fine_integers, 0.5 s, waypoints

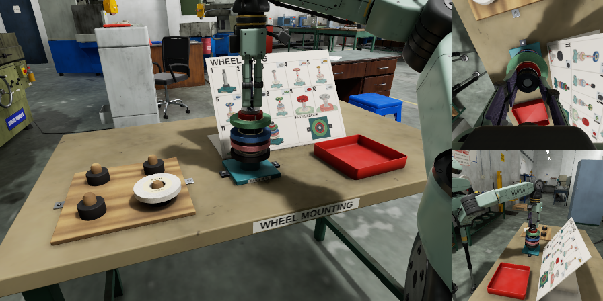R 750 -95 191, 0 0 -100, 92 -40 0, 41. Base. Camera 188 247 359, 81 -40 -42, -45 -89 -3
74964,-9535,19107,26246,17256,22,4084,0,0,0

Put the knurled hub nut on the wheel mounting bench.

74963,-9534,19109,21267,23119,23,3163,-1,0,0
